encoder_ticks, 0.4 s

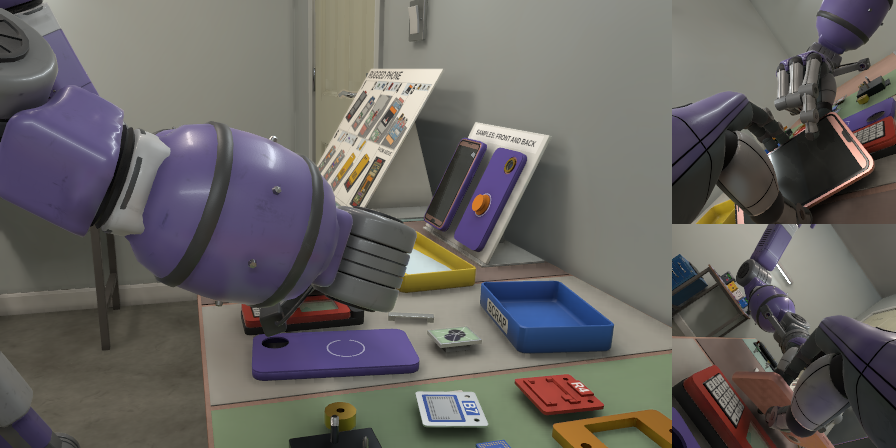R joints 44 52 -45 70 144 -79 -132, 405 -204 51, 20 69 -70, -29 72 63, 12, tips 15 28 124, 15 65 125, 6 43 74, -10 40 66. L joints 39 12 -49 86 79 -26 -59, 438 -163 42, 24 -60 -76, -29 71 -65, 68, tips 15 -5 124, 23 -88 125, 6 -89 125, -10 -42 56. Torso joints 482. Base. Camera 262 -834 268, 28 93 -25, 96 -28 1
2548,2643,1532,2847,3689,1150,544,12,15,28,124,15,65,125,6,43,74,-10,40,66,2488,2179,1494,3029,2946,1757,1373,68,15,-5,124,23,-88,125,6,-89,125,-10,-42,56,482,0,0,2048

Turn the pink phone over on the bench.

2548,2641,1532,2846,3688,1152,544,8,15,33,125,15,61,125,6,43,74,-10,40,66,2488,2180,1493,3029,2945,1757,1374,53,17,-23,123,23,-80,125,6,-81,125,-10,-43,56,483,0,0,2048
